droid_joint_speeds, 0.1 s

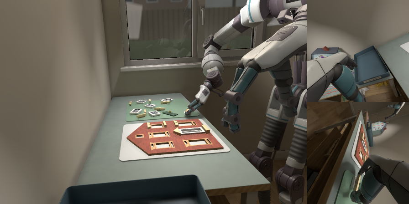R joints 16 69 -64 127 -28 -45 32, 433 -290 32, 59 -39 -71, 57 82 2, 37, tips 22 18 153, 21 97 155, 9 54 84. L joints 32 58 -15 102 52 -73 19, 673 483 282, 0 0 -100, -100 0 0, 119, tips 21 13 152, 30 -130 154, 6 -130 154. Torso joints 569. Base. Camera 977 780 418, -28 -92 -26, -95 30 -5

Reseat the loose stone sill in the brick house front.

[0.17, 0.19, 0.01, 0.11, 0.56, 0.16, -0.10, 0.81, 0.000, 0.000, 0.000, 0.000, 0.000, 0.000, 0.000, 0.000, 0.000, 0.00, 0.00, 0.00, 0.00, 0.00, 0.00, 0.00, 0.00, 0.000, 0.000, 0.000, 0.000, 0.000, 0.000, 0.000, 0.000, 0.000, 0.000, 0.000, 0.000, 0.00]
